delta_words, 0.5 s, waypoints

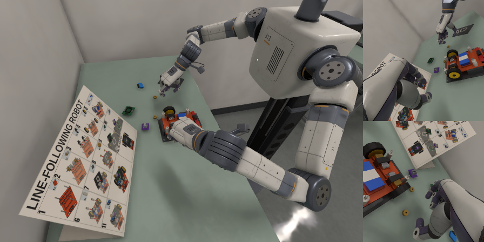R -37 557 691, -10 99 5, -79 -5 -61, 31, tips 16 16 107, 16 79 110, 6 44 74, -10 40 66, -22 39 60. L 20 470 356, -21 94 27, 56 34 -75, 11, tips 15 -29 124, 15 -66 126, 6 -43 74, -10 -40 65, -21 -39 59. Base. Camera 657, 3 73 68, 100 -4 0

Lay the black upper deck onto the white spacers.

R left 1 down 39 away 186 tipaway 5 ccw 27 tipleft 3 close 1t500500500i500499498m500500500r500501500l501500500 L right 0 tipaway 0 open 1t500500500i500500500m500500500r500500500l500499499 B500500500
